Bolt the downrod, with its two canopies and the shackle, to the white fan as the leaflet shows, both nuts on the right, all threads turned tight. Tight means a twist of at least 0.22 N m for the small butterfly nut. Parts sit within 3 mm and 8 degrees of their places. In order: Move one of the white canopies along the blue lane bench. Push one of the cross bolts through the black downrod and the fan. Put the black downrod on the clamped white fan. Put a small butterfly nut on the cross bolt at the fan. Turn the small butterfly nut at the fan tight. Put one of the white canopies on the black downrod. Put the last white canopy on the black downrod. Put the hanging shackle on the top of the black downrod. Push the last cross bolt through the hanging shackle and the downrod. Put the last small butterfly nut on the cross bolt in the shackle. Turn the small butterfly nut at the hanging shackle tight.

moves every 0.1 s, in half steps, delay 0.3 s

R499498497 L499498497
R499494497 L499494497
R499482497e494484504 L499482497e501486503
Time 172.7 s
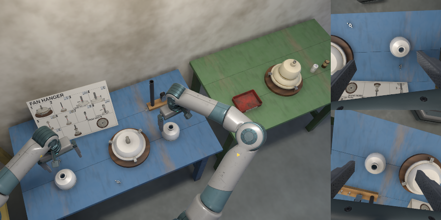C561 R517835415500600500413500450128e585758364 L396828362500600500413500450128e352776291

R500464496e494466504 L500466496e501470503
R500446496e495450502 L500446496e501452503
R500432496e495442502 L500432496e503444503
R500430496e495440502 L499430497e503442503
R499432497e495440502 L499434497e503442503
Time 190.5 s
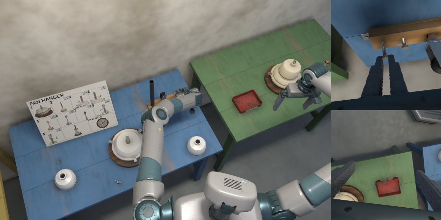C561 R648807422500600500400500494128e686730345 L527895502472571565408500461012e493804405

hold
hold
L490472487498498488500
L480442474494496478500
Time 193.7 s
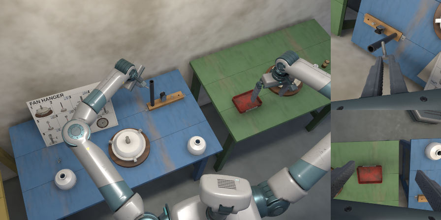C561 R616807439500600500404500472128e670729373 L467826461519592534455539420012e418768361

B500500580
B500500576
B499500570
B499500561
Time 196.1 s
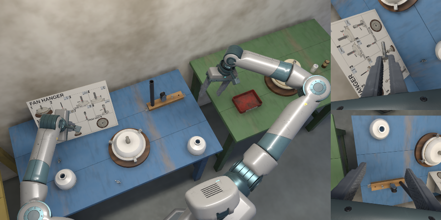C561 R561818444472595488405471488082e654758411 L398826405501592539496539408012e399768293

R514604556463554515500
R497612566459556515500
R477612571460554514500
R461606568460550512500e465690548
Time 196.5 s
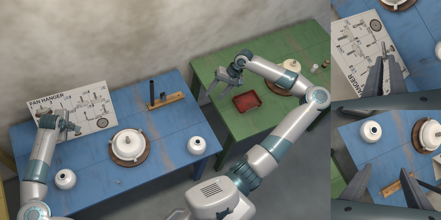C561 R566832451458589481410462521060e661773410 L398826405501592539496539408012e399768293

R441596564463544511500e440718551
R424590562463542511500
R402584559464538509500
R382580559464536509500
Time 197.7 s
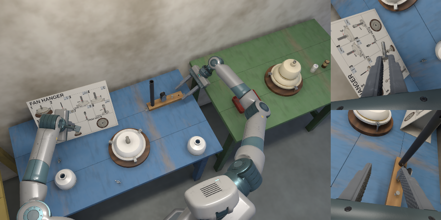C561 R521873481429563468451489586060e615837431 L398826405501592539496539408012e399768293

R407514515488512502500
R448504506
hold
R496496498500502500500
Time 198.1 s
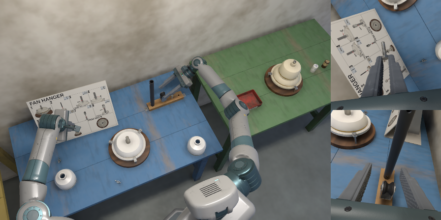C561 R499878485425558467459499591060e593840434 L398826405501592539496539408012e399768293

R499496497
hold
hold
hold
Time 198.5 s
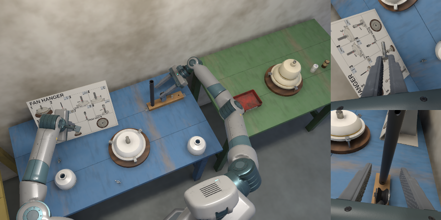C561 R497878486425557467460500592060e591840434 L398826405501592539496539408012e399767293

hold
R500494496
R500494494
hold
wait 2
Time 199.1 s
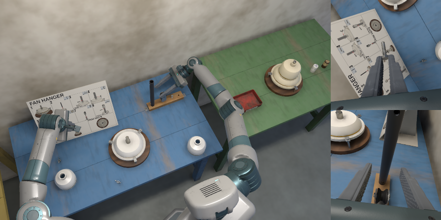C561 R496878486425557467460500592060e591840434 L398826405501592539496539408012e399768293

R490498494
R479500487
R459502479
R446506473
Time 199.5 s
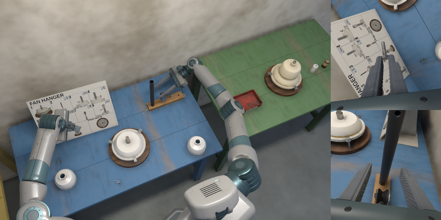C561 R496878486425557467460500592060e591840434 L398826405501592539496539408012e399768293

R439506470
R442506472
R452504476
R465504481
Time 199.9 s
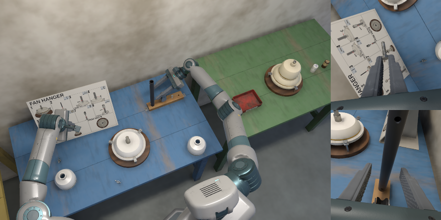C561 R489879482425557467460500592060e588842434 L398826405501592539496539408012e399768293

R479500487
hold
hold
hold
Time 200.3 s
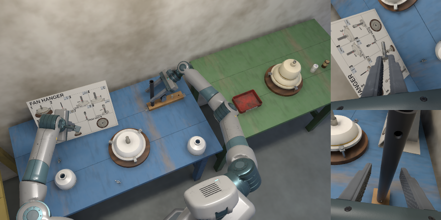C561 R482880479425557467460500592060e584843433 L398826405501592539496539408012e399768293

R501498498500500500460
R501498498500500500460
R501498498500500500460
R502496496500500500475
hold
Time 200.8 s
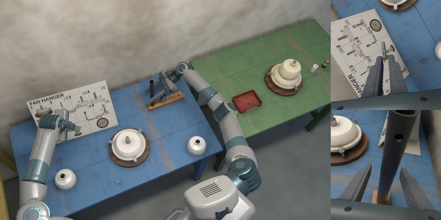C561 R482880479425557467460500592033e584843433 L398826405501592539496539408012e399767293

hold
R502488496
R500472496
R500450496
R500426496e502468516
R502418496
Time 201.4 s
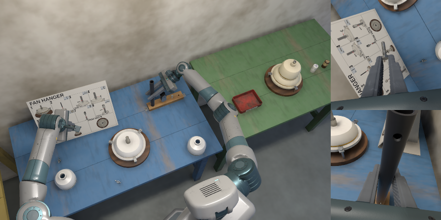C561 R482879479425557467460500592025e584843433 L398826405501592539496539408012e399768293

R502422496
R503440497
R501464498
hold
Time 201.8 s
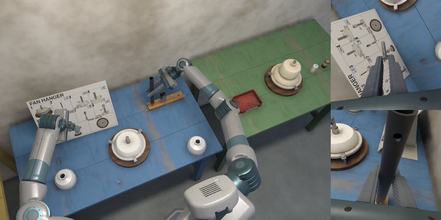C561 R482868479425557467460500592025e586839435 L398826405501592539496539408012e399767293

hold
hold
hold
R492486473
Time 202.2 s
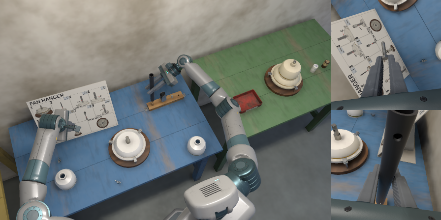C561 R482864479425557467460501592025e586837436 L398826405501592539496539408012e399767293

R480476448
R465460412502498501500
R452448387
R444438368
R438432362499498502500
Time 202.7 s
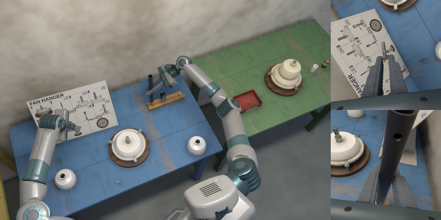C561 R479862474425558467460500592025e588839435 L398826405501592539496539408012e399767293

R437432361
R436430363
R436430363499498502500
R437432361
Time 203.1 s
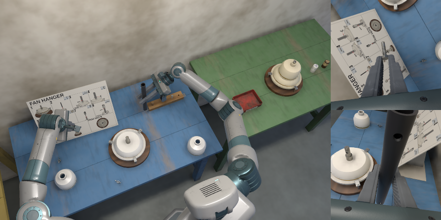C561 R470853453425558467460500591025e590841434 L398826405501592539496539408012e399767293

R435440358499496502500e445494503
R437450359e440498499
R445476367
R456504382
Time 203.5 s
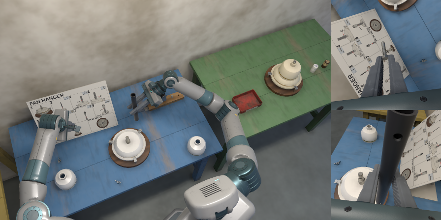C561 R459843432425557467459500591025e584841434 L398826405501592539496539408012e399768293

R473526419
R488536456
R496528483
hold
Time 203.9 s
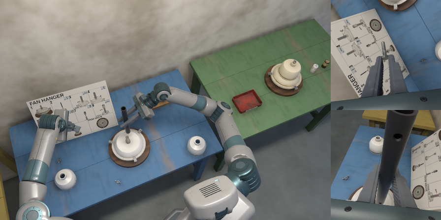C561 R451842413425557466458500591025e576843432 L398826405501592539496539408012e399767293

hold
hold
hold
hold
